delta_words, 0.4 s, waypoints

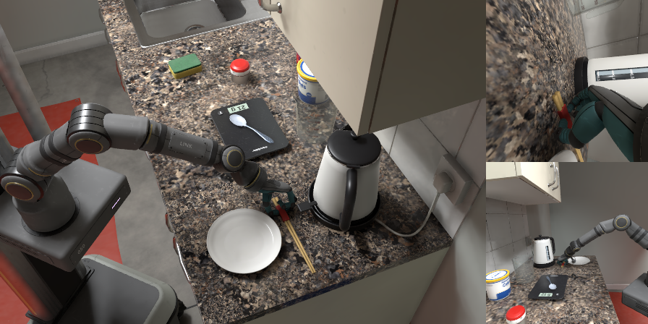R 58 1054 722, 17 87 -47, 94 -1 33, 6, tips 14 25 90, 15 52 91, 5 37 62. Camera 1055, -3 76 65, 100 4 0

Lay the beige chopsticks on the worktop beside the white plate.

R left 1 up 7 near 1 tipaway 0 close 6t501508497i501492497m500500496
